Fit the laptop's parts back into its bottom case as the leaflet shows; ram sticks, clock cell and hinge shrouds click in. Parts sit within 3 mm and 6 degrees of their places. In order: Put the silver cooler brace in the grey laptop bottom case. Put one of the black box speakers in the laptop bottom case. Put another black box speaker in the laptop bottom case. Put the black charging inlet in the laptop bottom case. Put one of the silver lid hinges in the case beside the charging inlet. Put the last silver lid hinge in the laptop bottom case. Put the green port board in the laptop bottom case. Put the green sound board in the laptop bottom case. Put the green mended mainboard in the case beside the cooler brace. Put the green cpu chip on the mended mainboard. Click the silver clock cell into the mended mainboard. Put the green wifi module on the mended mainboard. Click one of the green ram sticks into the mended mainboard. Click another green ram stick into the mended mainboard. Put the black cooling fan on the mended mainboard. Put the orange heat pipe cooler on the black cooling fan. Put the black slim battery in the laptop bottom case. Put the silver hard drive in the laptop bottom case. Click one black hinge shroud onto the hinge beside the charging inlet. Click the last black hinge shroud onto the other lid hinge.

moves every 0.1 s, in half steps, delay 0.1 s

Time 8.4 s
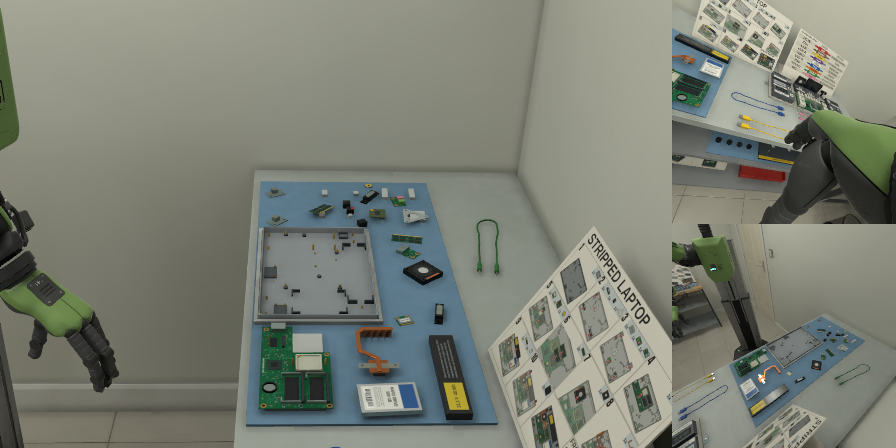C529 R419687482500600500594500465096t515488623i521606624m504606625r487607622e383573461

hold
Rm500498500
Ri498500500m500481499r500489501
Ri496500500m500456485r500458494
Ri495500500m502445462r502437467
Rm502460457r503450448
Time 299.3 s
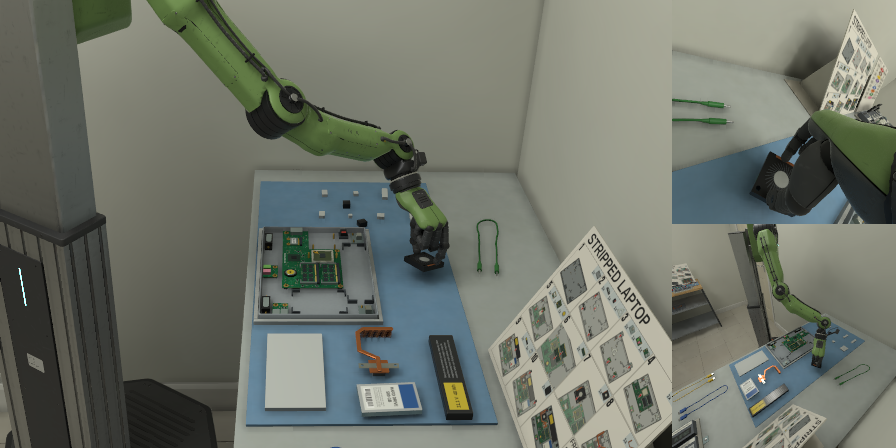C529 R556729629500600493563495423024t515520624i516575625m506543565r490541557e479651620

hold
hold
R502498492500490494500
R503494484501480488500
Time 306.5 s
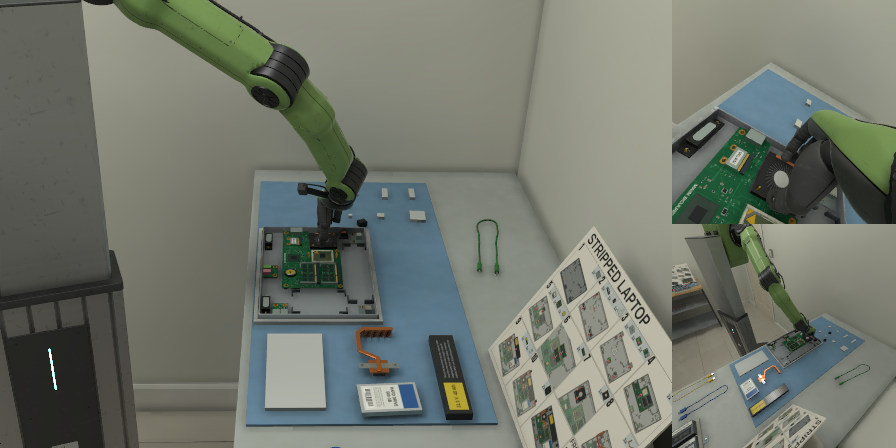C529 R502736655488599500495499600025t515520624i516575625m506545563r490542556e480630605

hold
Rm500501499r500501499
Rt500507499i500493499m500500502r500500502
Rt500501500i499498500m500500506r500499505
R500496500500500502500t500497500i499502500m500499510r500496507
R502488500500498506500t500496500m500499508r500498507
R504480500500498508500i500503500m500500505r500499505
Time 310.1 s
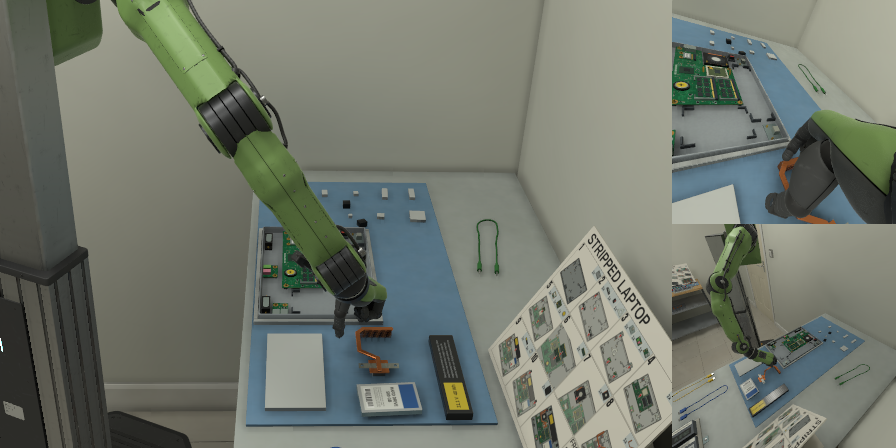C529 R516732570486598512565500576029t515516624i515577625m506544574r490540566e468626549

R526496505494500494500t500493500i500507500
R552492509489502487500t500485500i500516500
R554496501485506487500t500484500i500517500
R541502490485508489500t500489500
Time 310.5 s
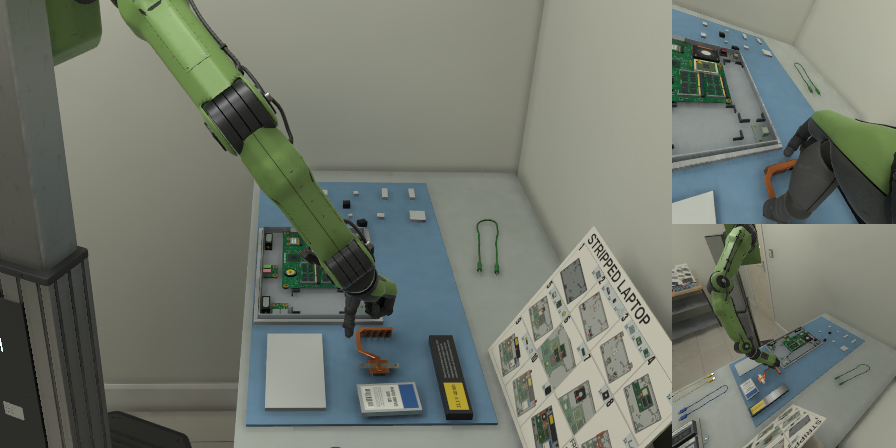C529 R524731570493600505566501575049t515503624i515592625m506544574r490540566e471625551

R525502489488506493500
R510502492494504496500
hold
hold
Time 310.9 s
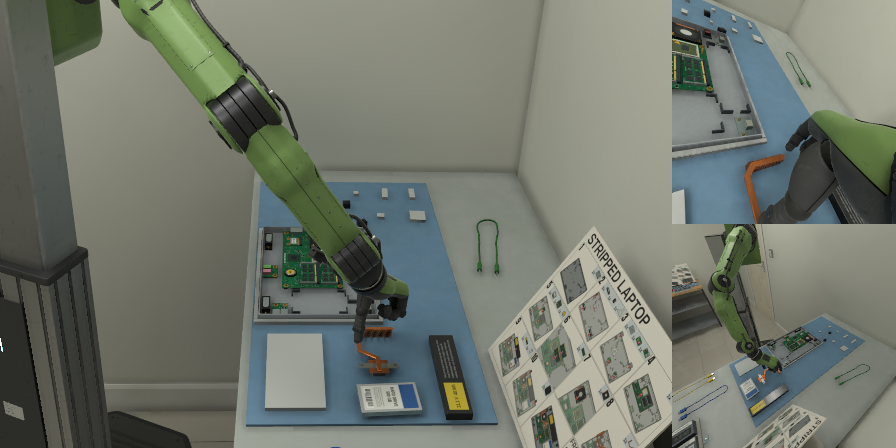C529 R528732568497600500569502573056t515498624i515595625m506544574r490540566e471625551

hold
R498510500500500498500
R494520498500502494500
R494522498498502494500
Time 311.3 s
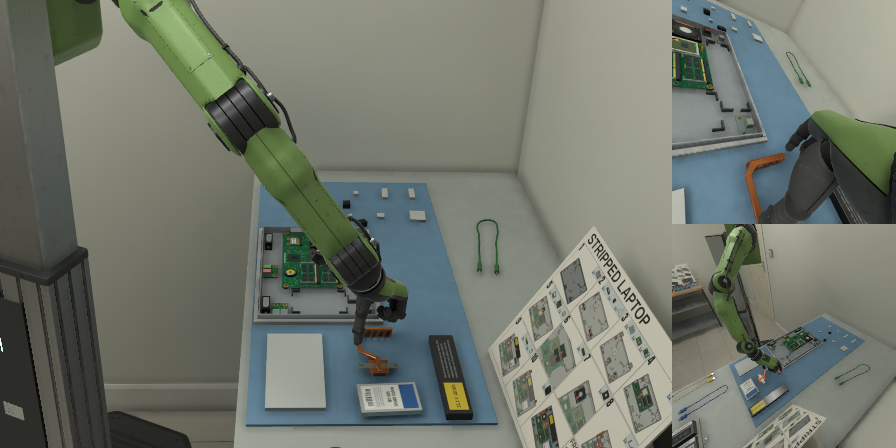C529 R527734568498600500569501572056t515498624i515595625m506544574r490540566e470628551

R496518500496500494500
R500510502
hold
hold
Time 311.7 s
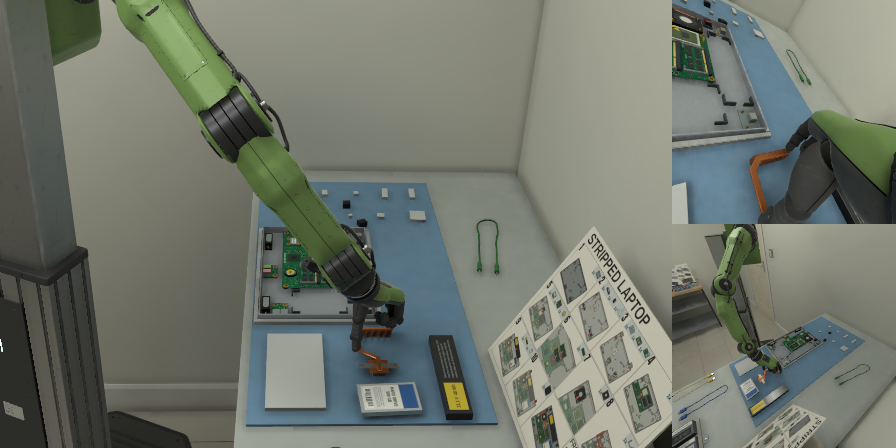C529 R527736568502600499569500572057t515497624i515595625m506544574r490540566e469630552

hold
Rt500507500i500494500
hold
Ri501493501
Rt500508501i501493501
Rt500508501i501491501m500500499r500500499
Rt501514501i501486501m500500497r500500497
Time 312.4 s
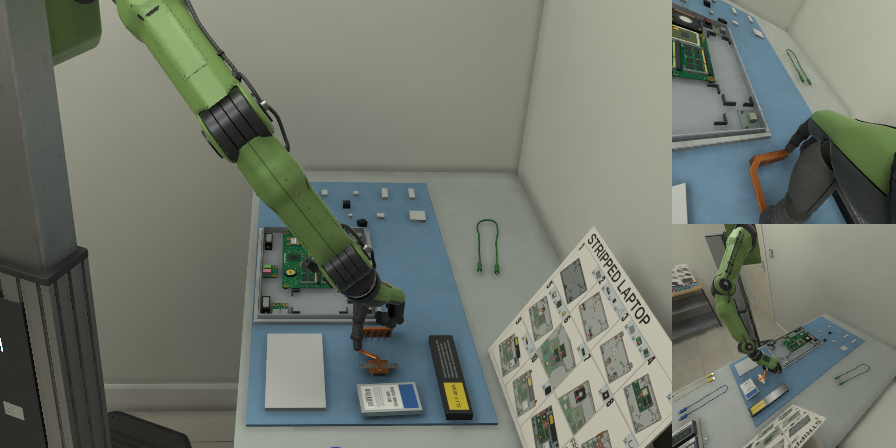C529 R527736568501600499569500572053t515500624i515592625m506544574r490540566e469630552

Rt501519500i501482500
Ri501484500m500500497r500500497
R498502500m500500497r500500497
R498496498502500504500m500500497
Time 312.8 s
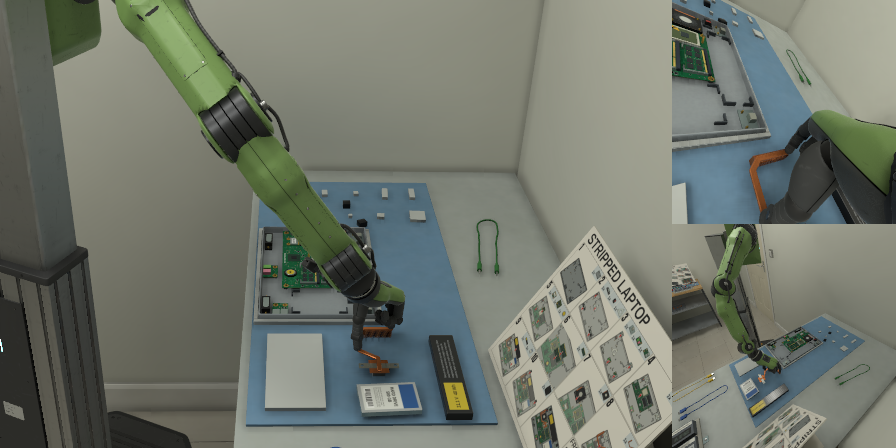C529 R527735568501600499569500572051t515501624i515590625m506544570r490540562e469630552

R500486498506500506500m500500497r500500497
R500474498508500510500
R502464500509498512500m500500497r500501497
R500462500511496513500
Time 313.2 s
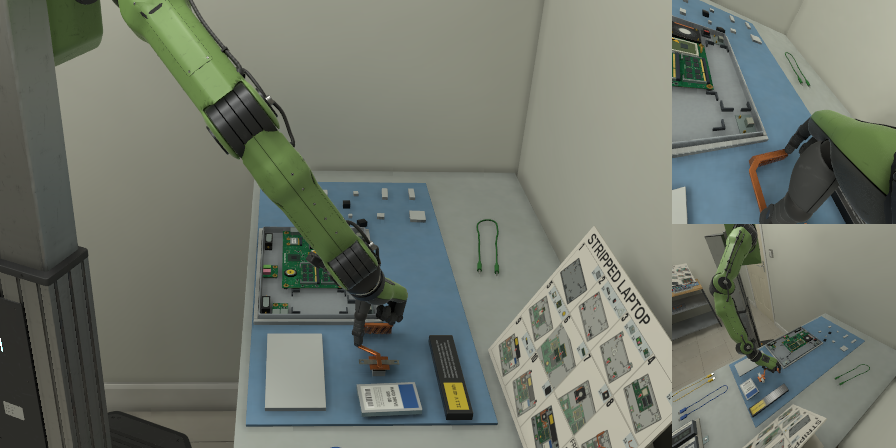C529 R527732568496600503569501572051t515501624i515590625m506544567r490540559e470628551

R500470500510498510500m500500497r500501498
R500484498
hold
Rm500501499r500501499
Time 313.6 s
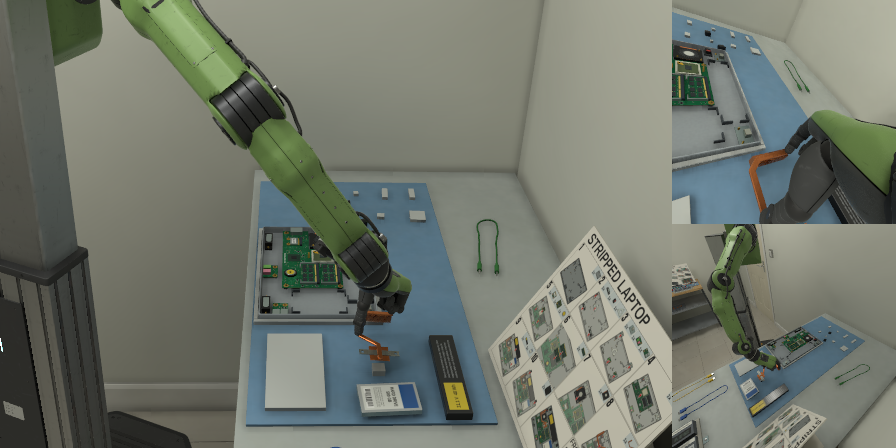C529 R527727568490599508568501573051t515501624i515590625m506544564r490542557e473624551

hold
B500500505
B500500518
R500500502 B500500536
R500500506 B500500552
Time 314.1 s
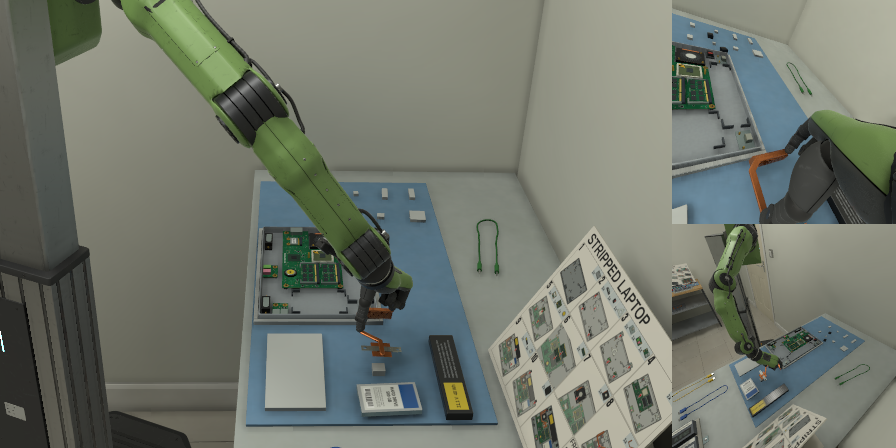C529 R529727575490599508564501577052t515501624i515590625m506545563r490543556e476624556

B500500562
R500498504 B500500564
B500500558
B500500546
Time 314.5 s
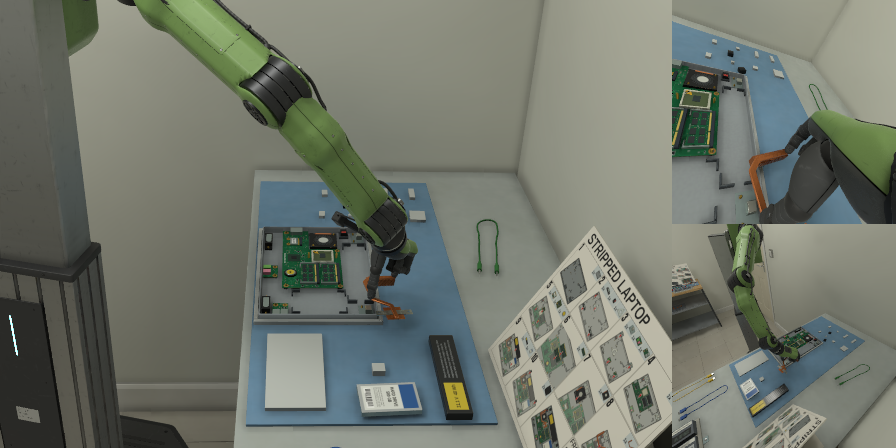C529 R532727605488599505550501587052t515501624i515590625m506545563r490543556e483623575

B500500528
R500500496
R500500494
hold
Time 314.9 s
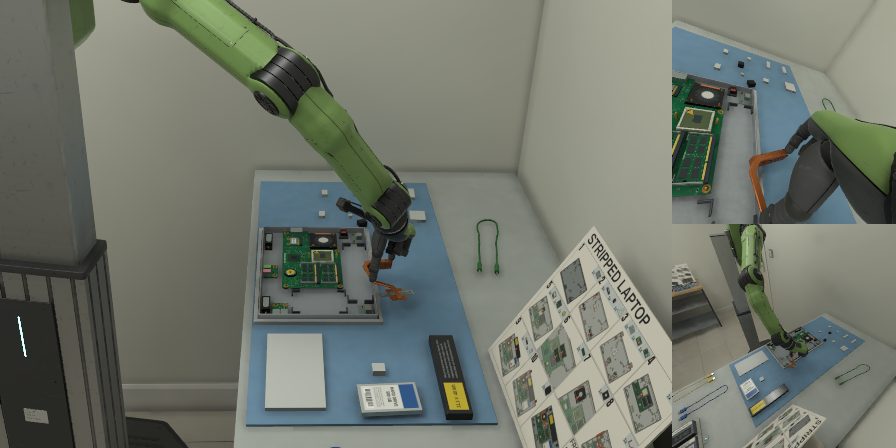C529 R532727612488599505545501589052t515501624i515590625m506545563r490543556e485624581

hold
hold
hold
R493492522496490498500
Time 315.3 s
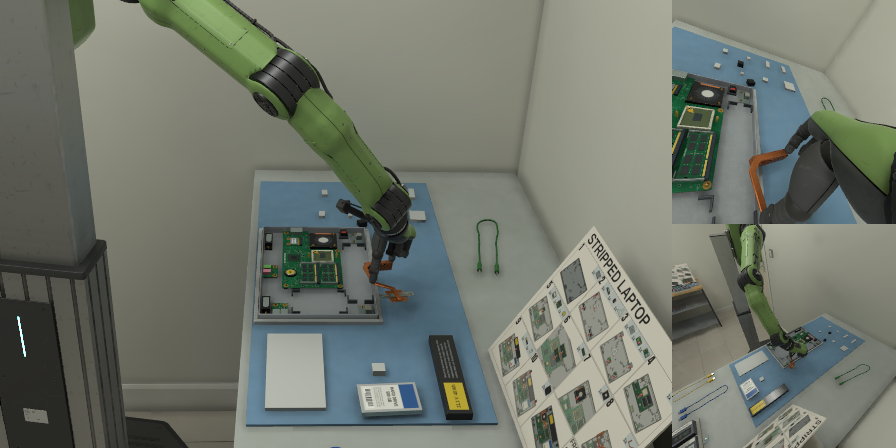C529 R532727612488599505545501589052t515501624i515590625m506545563r490543556e485624580

R486486543492480496500
R475486569488474491500
R462488588488474491500
R451490598490480492500
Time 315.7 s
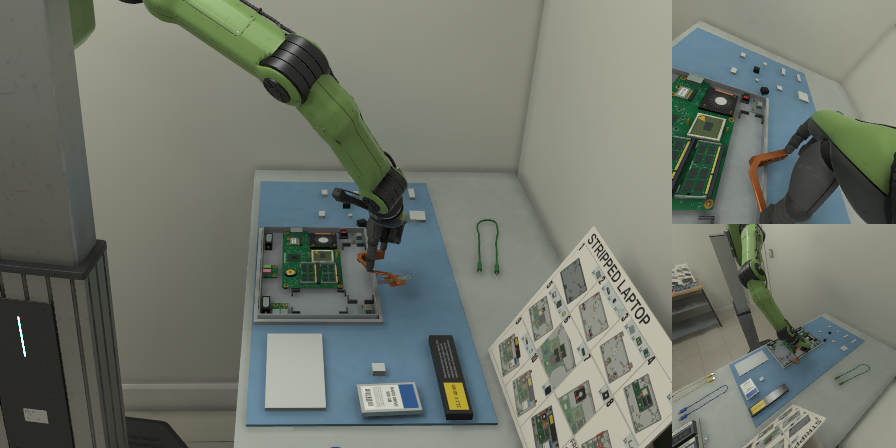C529 R529725622492600497532505594052t515501624i515590625m506545563r490543556e488618582

R447494594494492492500
R444500587498506492500
R442504581502520492500
R442508571506532494500
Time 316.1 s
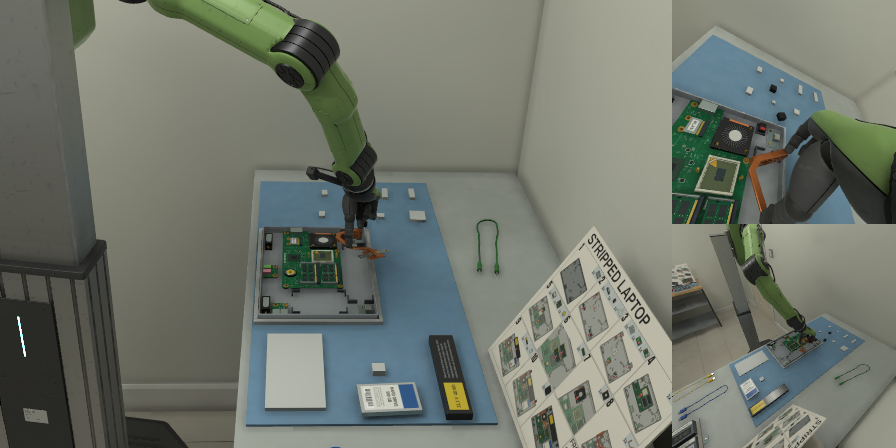C529 R516725643499600494533506594052t515501624i515590625m506545563r490543556e492615586

R445512561508540494500
R449512552506544496500
R456512544506544500500
R466508532506534502500
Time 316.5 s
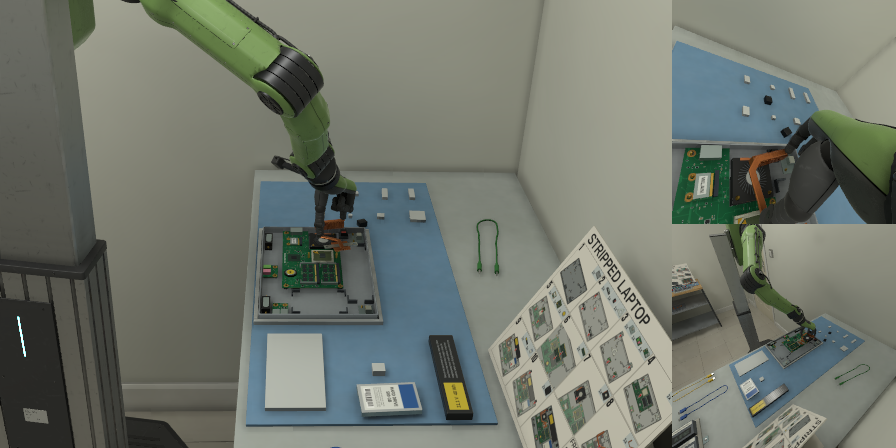C529 R505727654500600499560501580052t515501624i515590625m506545563r490543556e484627583

R477506523504524502500
R487504511502514500500
R496502506500506500500
hold
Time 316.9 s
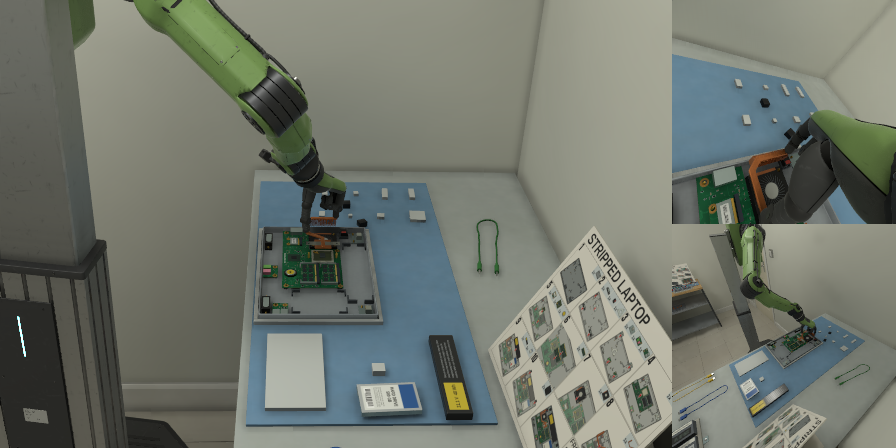C529 R502728657499600500570500572052t515501624i515590625m506545563r490543556e480633582

hold
hold
R500506500
R500514500502500502500
R500518500
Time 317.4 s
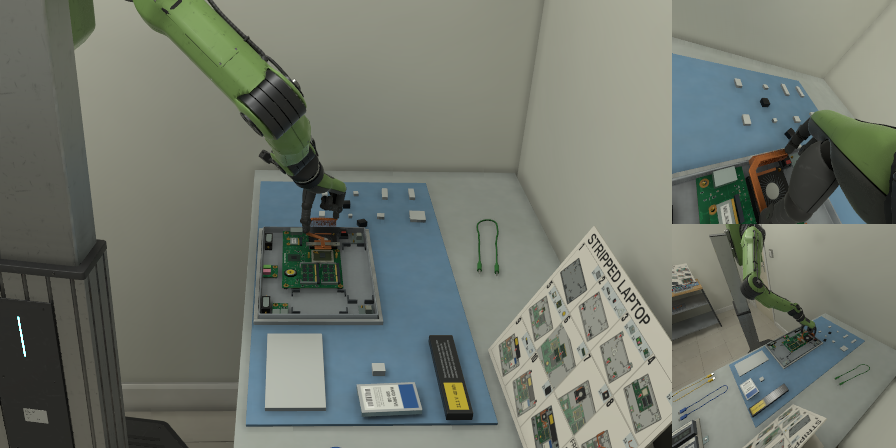C529 R502729657499600501570500572052t515501624i515590625m506545563r490543556e480633582

R500518500
R500516500500500500500
R498514502
R500510502
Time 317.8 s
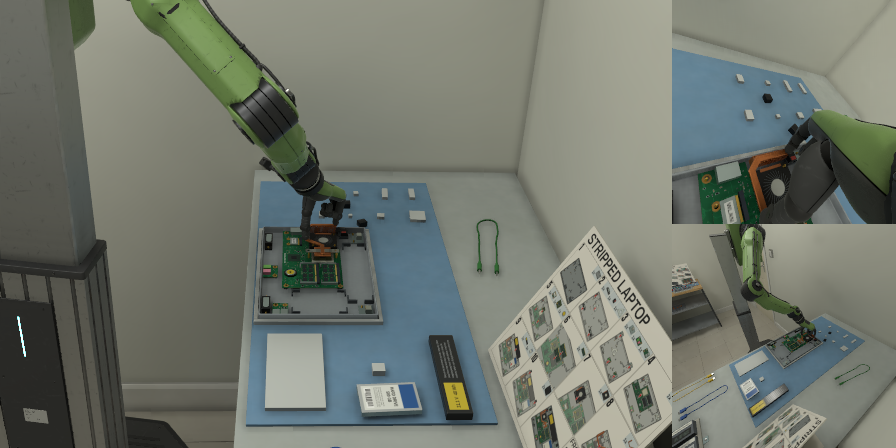C529 R502733657499600502570500572052t515501624i515590625m506545563r490543556e477637582

R500508502
hold
hold
hold
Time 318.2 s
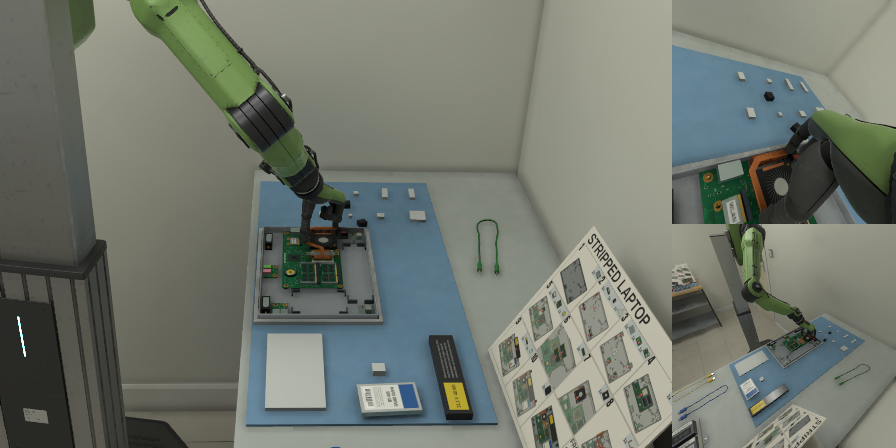C529 R502734658499600502570500572052t515501624i515590625m506545563r490543556e475639583

Rt501516501i501486501
Rt501509501i501493501m500499504r500499504
Rt500500501i500501501m500500506r500498508
Rt500497500i500504500m500498508r500499507
Rt500496500m500499507r500499506
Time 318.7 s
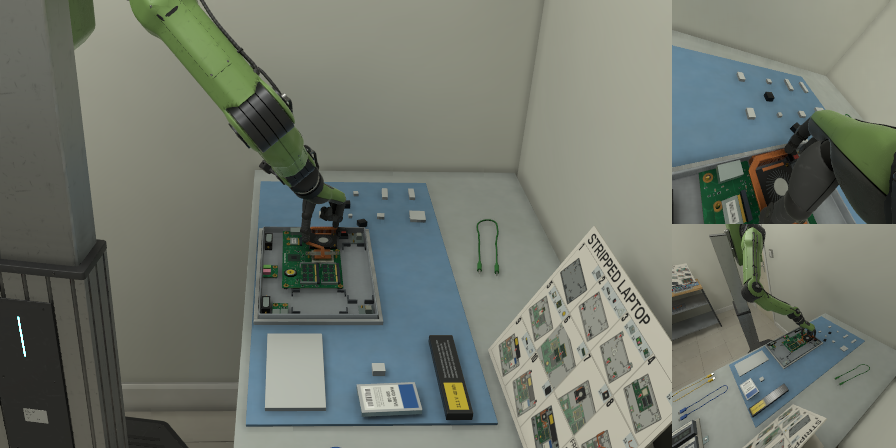C529 R502734658499600502570500572051t515502625i515591626m506544568r490541562e475639583

Rm500500505
R500498498
R500494498
R502488498
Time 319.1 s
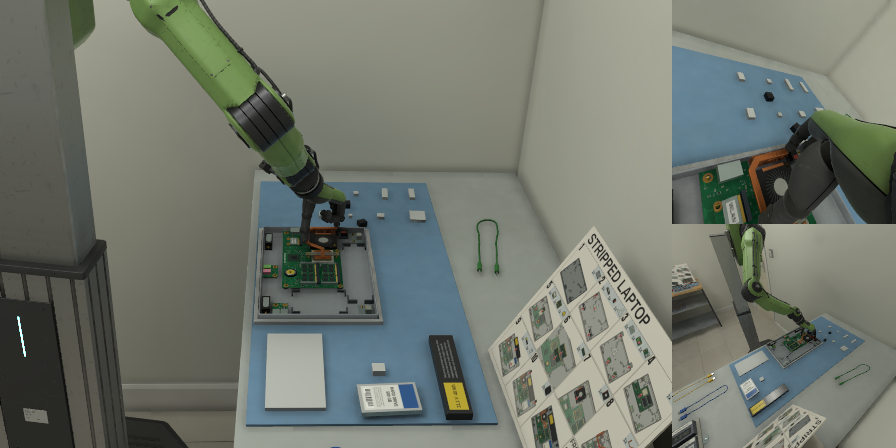C529 R502734657499600502570500572056t515498625i515595626m506544574r490540566e476638582

R502484498
R502486498
hold
hold
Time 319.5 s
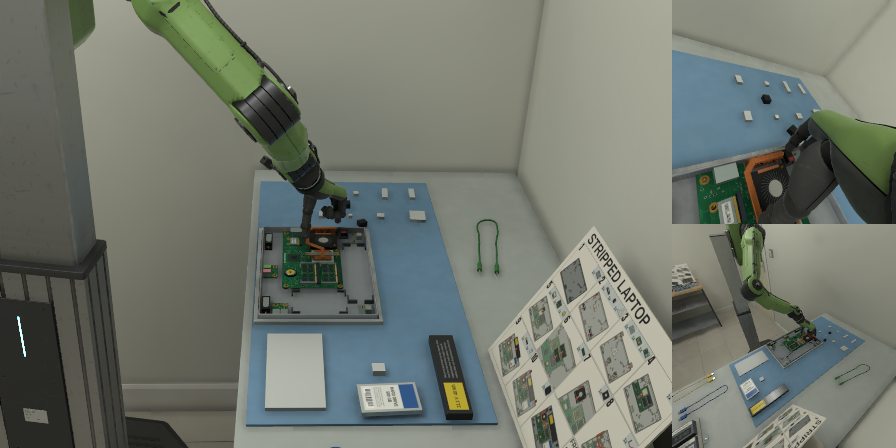C529 R502731657499600502570500572056t515498625i515595626m506544574r490540566e478636582

hold
B500500504
B500500516
B500500534
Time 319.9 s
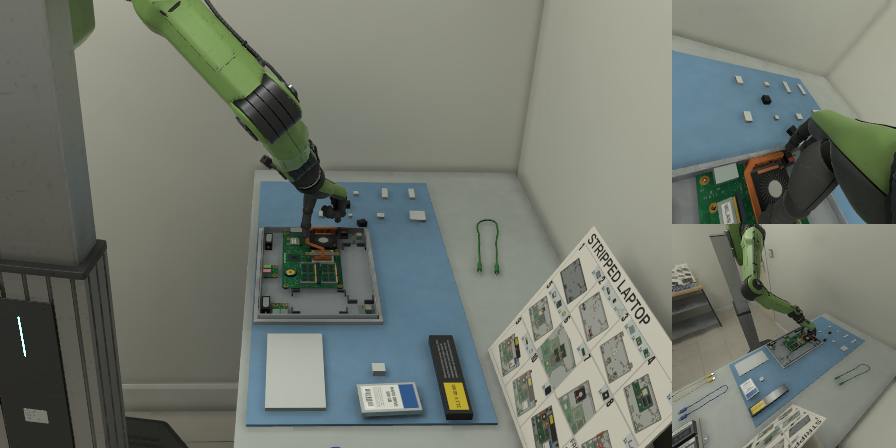C529 R501731659498600502568500573056t515498625i515595626m506544574r490540566e478636584

R498500504 B500500550
B500500561
B500500568
B500500569
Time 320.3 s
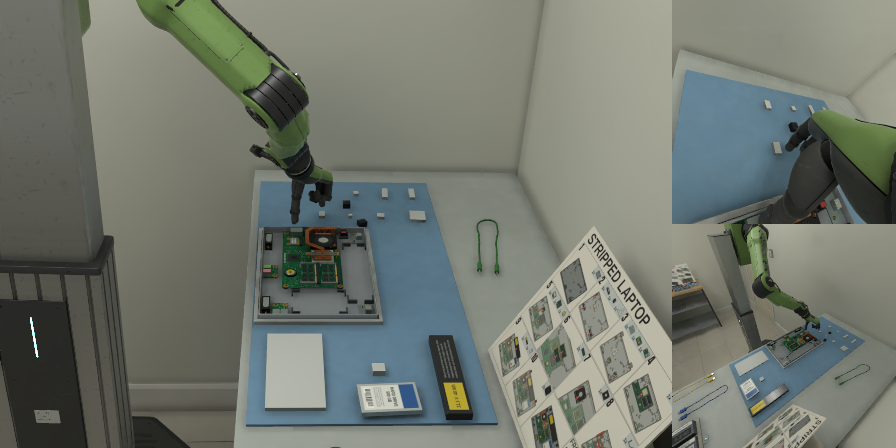C529 R491731680498600501555500583056t515498625i515595626m506544574r490540566e481636602

B500500565
B500500555
B500500542
B500500525
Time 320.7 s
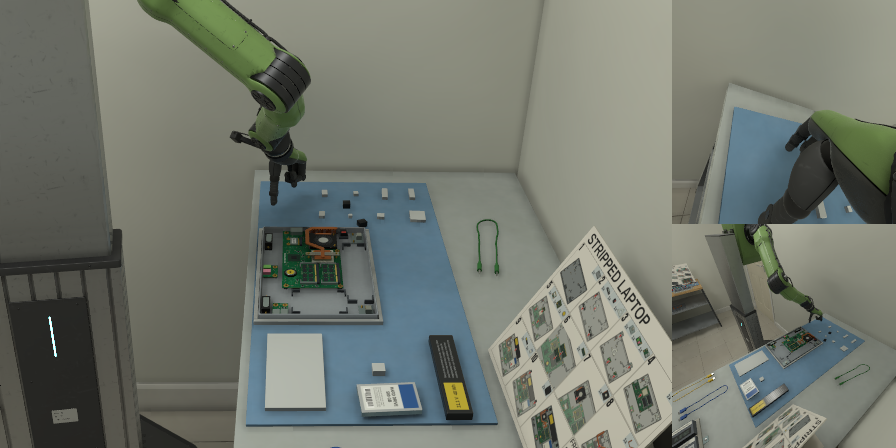C529 R477731698498600501541500591056t515498625i515595626m506544574r490540566e480636619

B498500508
R502500498 B491500497
B479500490
R502498494 B466500485
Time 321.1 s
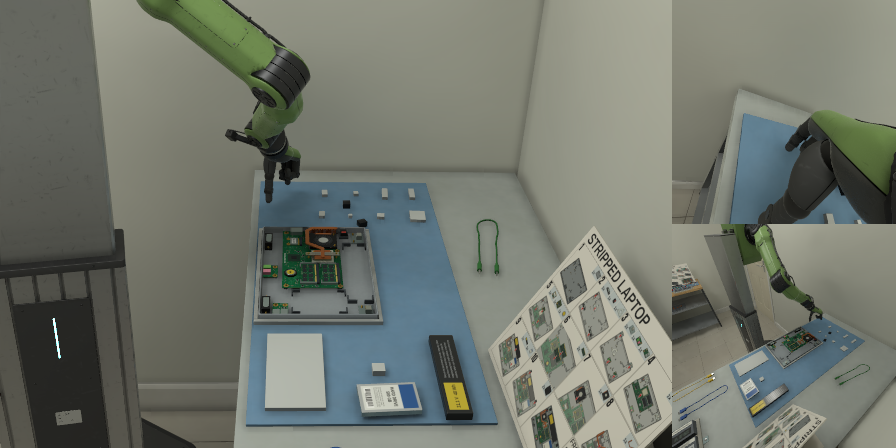C529 R477731698498600501540500592056t515498625i515595626m506544574r490540566e480636620

B455501481
B446501477
B439501476
R500498500 B435502475
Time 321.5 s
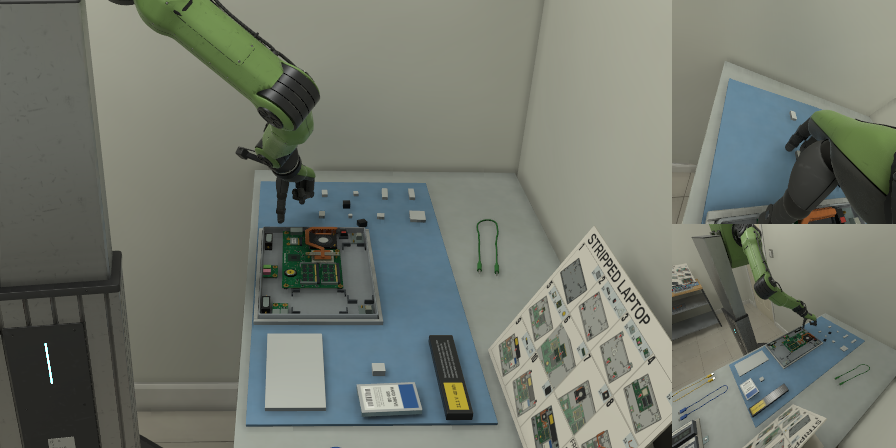C529 R486731671498600501545500589056t515498625i515595626m506544574r490540566e485636597

B434502473
B435502475
B439501478
B446501480
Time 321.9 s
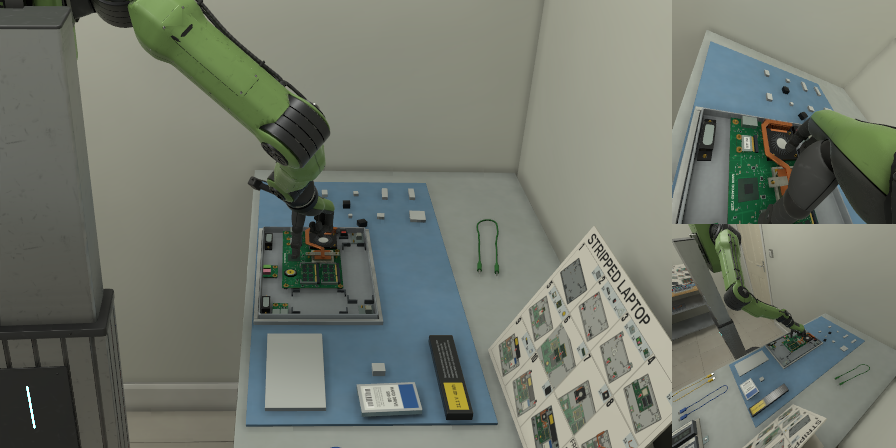C529 R496731635498600501552500586056t515498625i515595626m506544574r490540566e489635561

B455501482
B466501486
B478500492
hold
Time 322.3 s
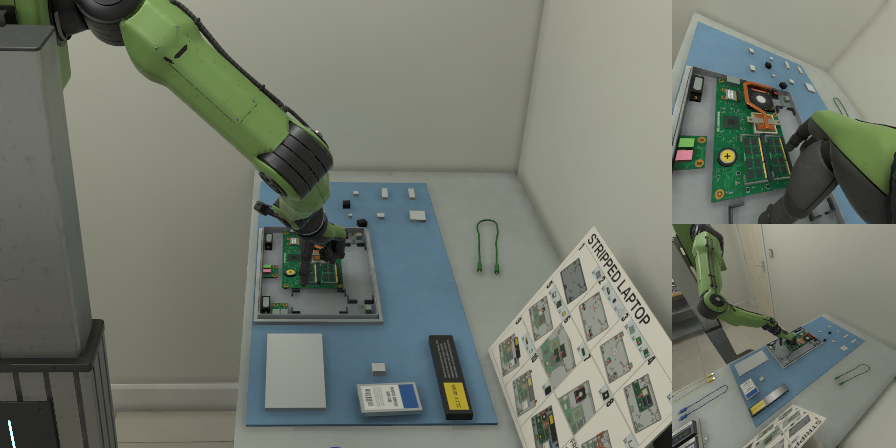C529 R501731612498600502556500583056t515498625i515595626m506544574r490540566e490635536

hold
hold
R520500491498506498500t500507500i500493500 B499500500
R547498472496512498500t500511500i500489500
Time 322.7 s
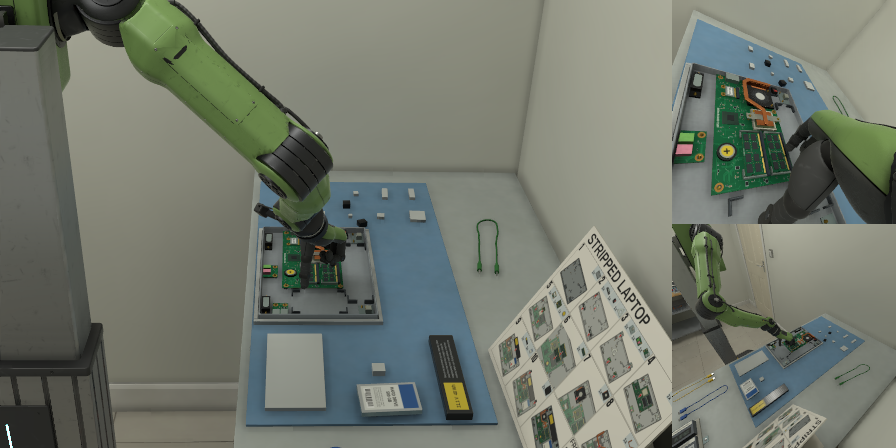C529 R503731611499600501557500582054t515499625i515593626m506544574r490540566e491635533

R574496456494518496500t500511500i500489500
R589494448492524494500t500510500i500490500
R599492441492530494500t500510500i500489500
R601492433492532492500t500509500i500489500
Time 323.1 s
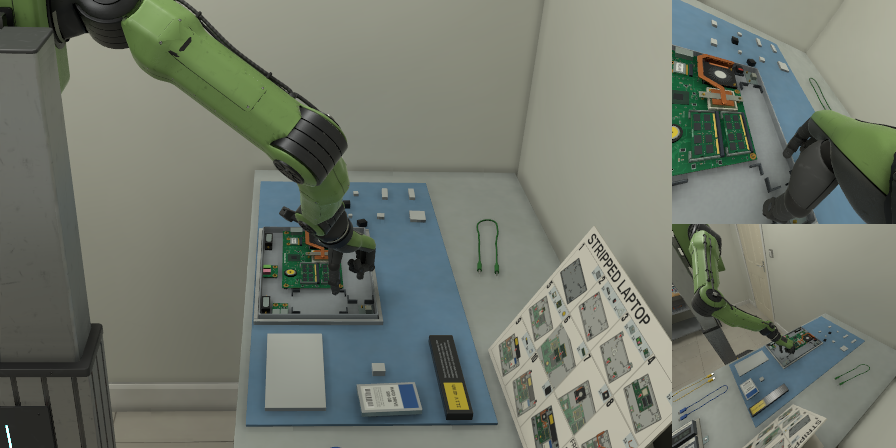C529 R521730600502600496570502571033t515513625i515578626m506544574r490540566e497627535

R598492421494532494500t500509500i500494500
R592494412498534496500t500499499i500497499
R587498406502536498500t501505499i501491498m500500499r500500499
R579502400504538500500t500500499i500498500m500500501r500500501
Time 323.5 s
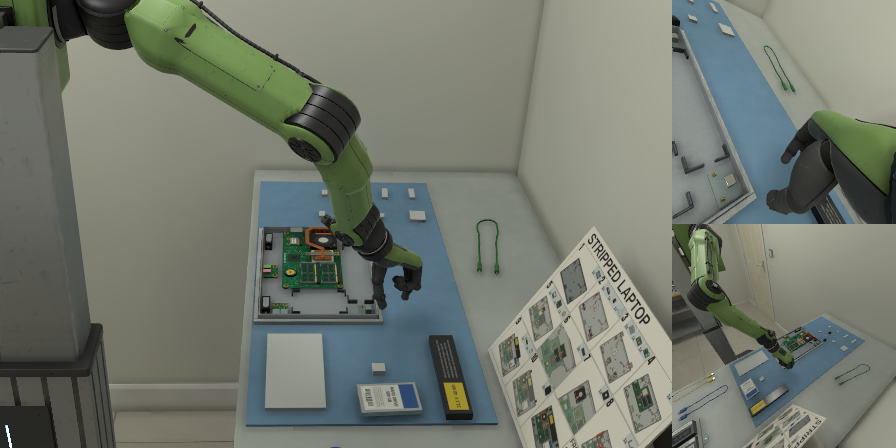C529 R541729582503600494586501552023t515519624i515570625m506544574r490540566e500620534

R571506395508540502500t500506500i500495500m500500499r500500499
R561508389510544502500t499501501i499503501m500500501r500500501
R549510390514544503500t500503500i500498500m499500500r500500499
R541510398514542503500t500500501i500503500m500500501r500500501
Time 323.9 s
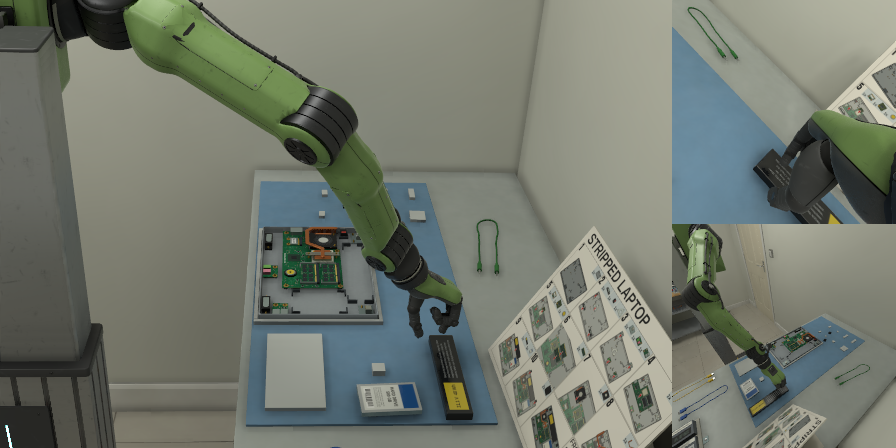C529 R555731559499600501597501523018t515523624i515569625m506543574r490540566e498621530

R528508421512532503500t500501500
R517506447508522500500t500499500
R509502472504512500500
R503500486502506500500
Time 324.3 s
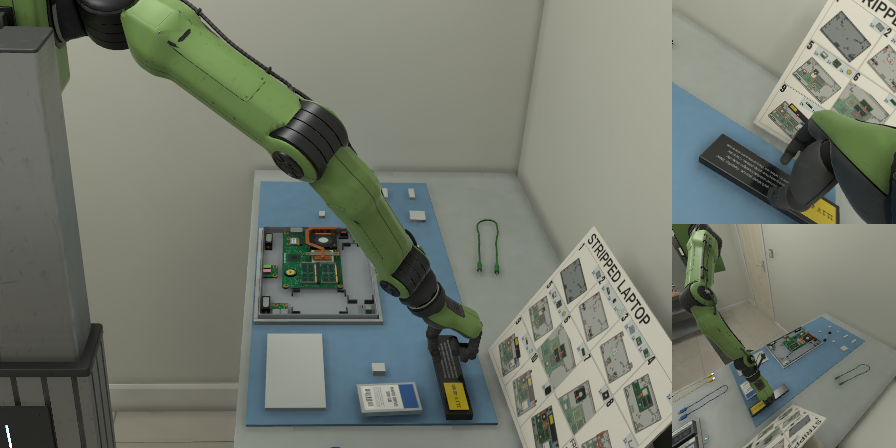C529 R559732547498600508600501506019t515523624i515570625m506544575r490540566e495624528

R500500496
hold
hold
hold
R500510504500500498500
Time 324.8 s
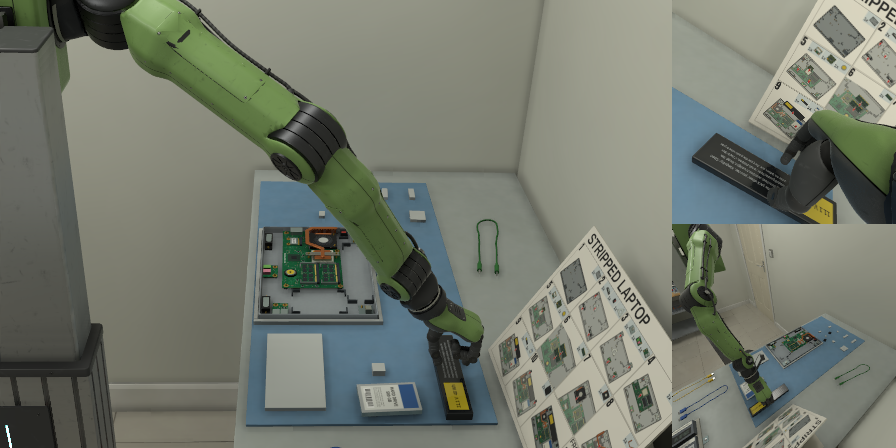C529 R559732546498600508600501505020t515522624i515571625m506544575r490540567e495625527

R500520508
R500522506502500498500
R500518504
R500510502
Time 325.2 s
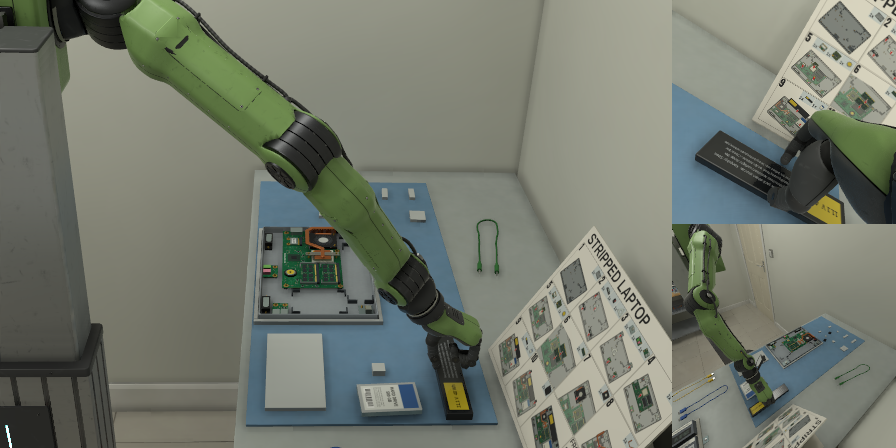C529 R559735547500600509600500505020t515522624i515571625m506544575r490540567e493629528

R498506500t500501500
hold
hold
Rt500503500i499497500
Rt500504500i499496500
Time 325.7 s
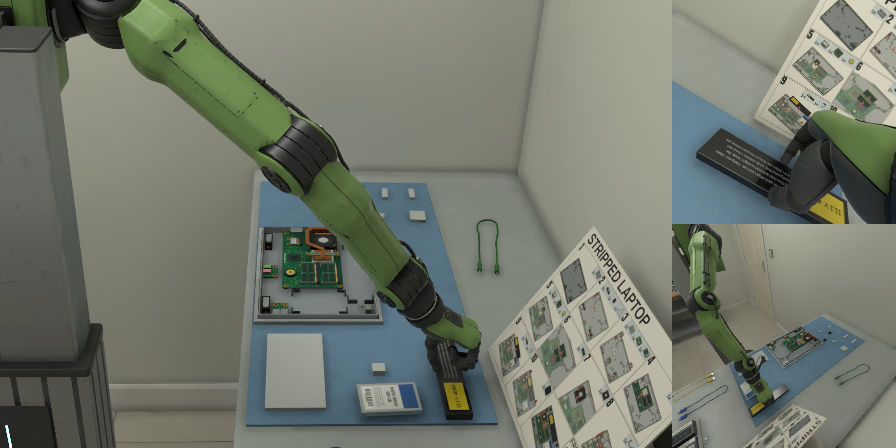C529 R559736547500600509600500505019t515524624i515571625m506544575r490540567e492631529

Ri500495500
Rt500504500i500494500
Rt500505500
Rt500502500i500497500
Rt501510498i502489497m500500498r500500498
Rt502518495i503482494m500500497r500500497
R500506500t502520495i503480494m500500497r500500497
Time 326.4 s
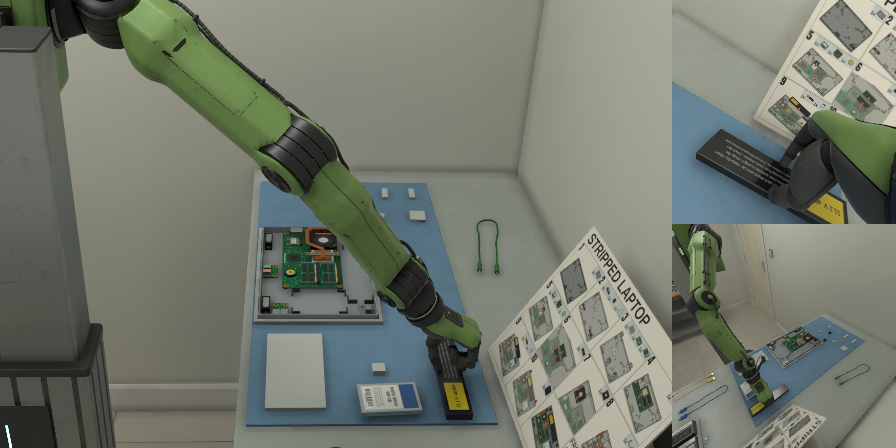C529 R559736547500600509600500505015t515525624i515567626m507544573r490540565e492631529

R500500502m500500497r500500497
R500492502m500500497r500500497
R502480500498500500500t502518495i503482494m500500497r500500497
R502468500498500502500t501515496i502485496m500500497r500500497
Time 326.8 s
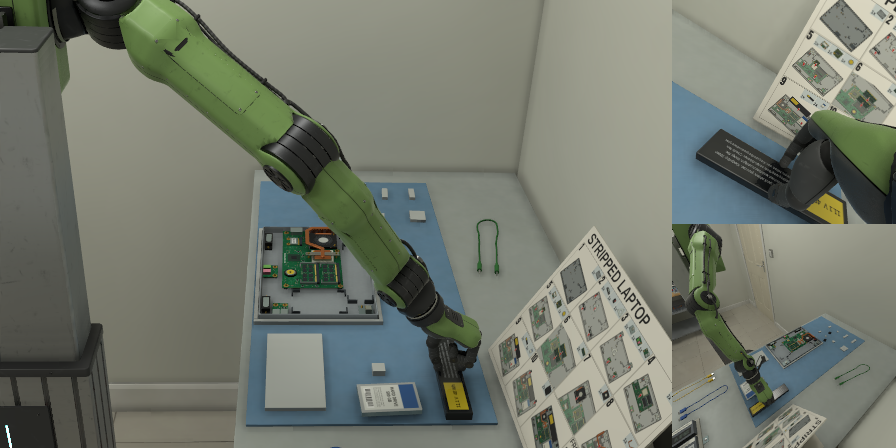C529 R559736548499600509600500505015t515525625i515566626m507544570r490540562e493629528

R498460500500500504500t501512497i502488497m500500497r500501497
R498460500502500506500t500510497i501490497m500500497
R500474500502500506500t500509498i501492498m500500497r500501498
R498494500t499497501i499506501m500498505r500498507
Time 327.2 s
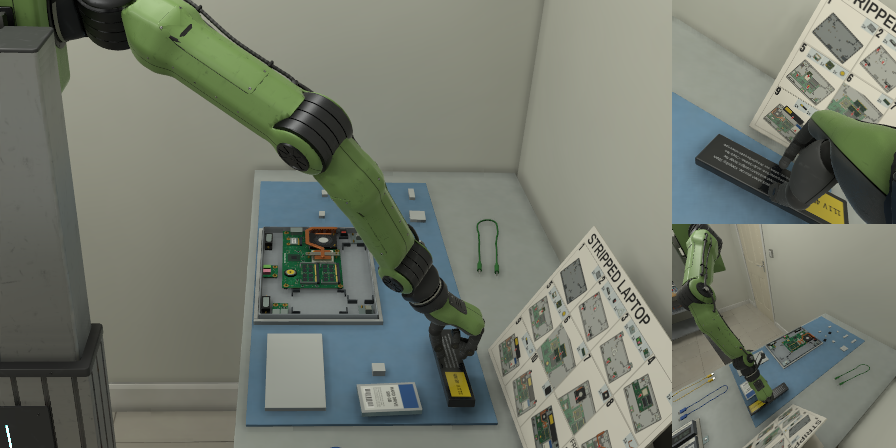C529 R559728548497600509600502505005t516532623i516559624m507544566r490541558e497620528

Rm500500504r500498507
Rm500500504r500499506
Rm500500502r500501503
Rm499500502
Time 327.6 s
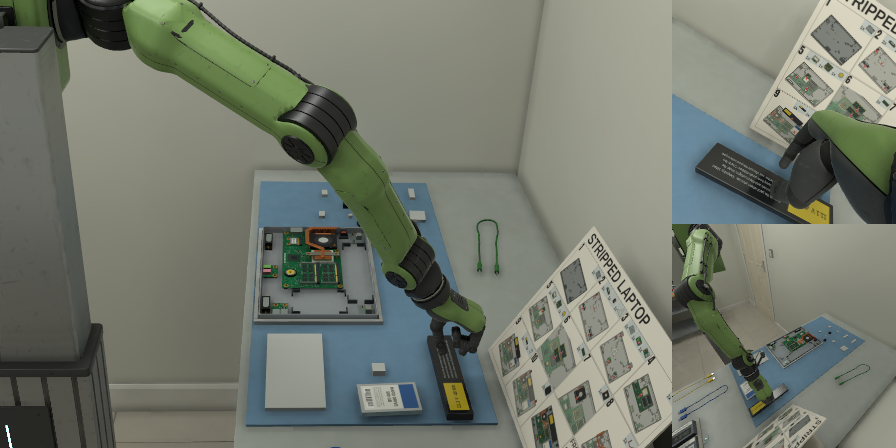C529 R559728548496599509600504505010t515529624i515565625m507543571r490540566e498619528

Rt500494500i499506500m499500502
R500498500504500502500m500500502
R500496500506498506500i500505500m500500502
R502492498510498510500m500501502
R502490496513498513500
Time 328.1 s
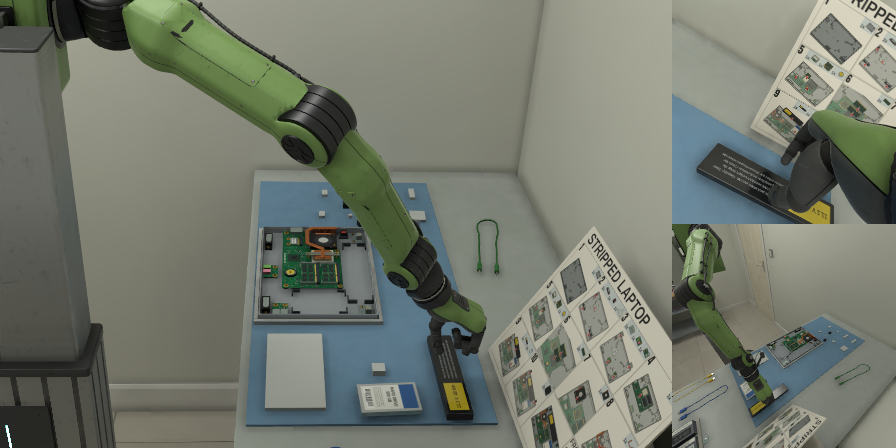C529 R559727548494599511600506505018t515524624i515570625m506543573r490540566e498618528

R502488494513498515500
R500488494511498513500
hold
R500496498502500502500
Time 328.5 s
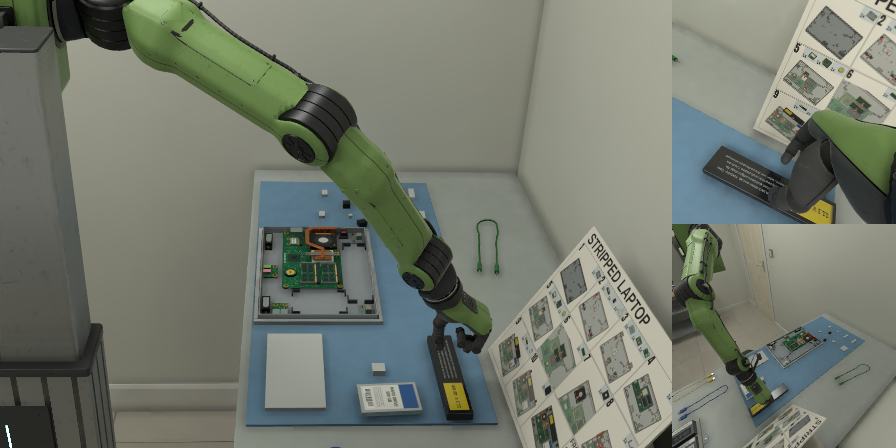C529 R559725547483597520599515508019t515523624i515571625m506544574r490540566e498618528

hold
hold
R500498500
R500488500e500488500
